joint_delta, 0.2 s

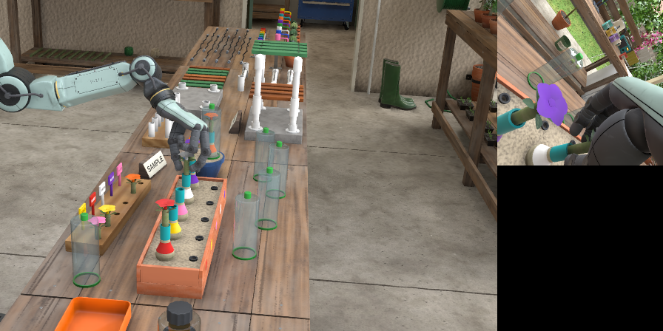R joints -16 25 83 -32 -71 13, 742 72 162, 8 -37 -92, 99 -6 11, 24, tips 19 34 148, 30 78 150, 7 77 150, -13 49 77. Torso joints 743. Base. Camera 1270 -1466 817, -22 90 -37, 97 25 5

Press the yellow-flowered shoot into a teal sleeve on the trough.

R480513487489490517498t501501500i500499500m501500500r500500501
